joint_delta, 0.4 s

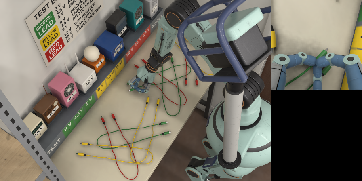R joints 8 40 122 -78 -32 80, 463 60 23, 34 46 -82, 94 -18 29, 2, tips 0 -10 132, 6 4 129, -8 6 133. Torso joints 287. Base. Camera -164 806 1541, 34 -41 -84, -83 -55 -7

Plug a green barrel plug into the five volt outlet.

R501470508463503542498t500504498i499499500m505495495 B500500500
